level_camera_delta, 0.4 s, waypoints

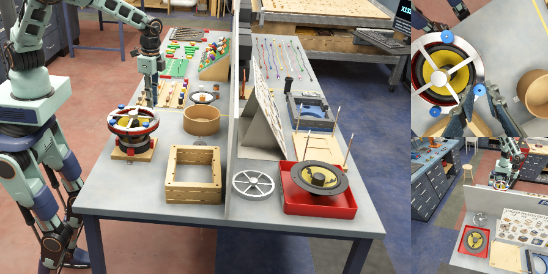R -173 641 1286, 0 100 -1, 35 1 94, 23. Base. Camera 831, 2 53 85, 100 -4 0

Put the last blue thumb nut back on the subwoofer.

R500507500500500500494 B500500500
